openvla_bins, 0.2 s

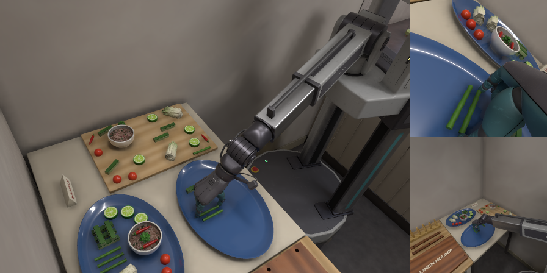R 8 232 1000, -7 70 71, -84 35 -42, 45, tips 15 0 122, 15 87 122, 7 34 77, -8 29 71, -18 31 62. Base. Camera 879, 9 -71 -70

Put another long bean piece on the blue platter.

128 128 128 128 128 128 129 128 126 128 128 130 128 128 128 128 128 128 128 128 128 128 128 128 128
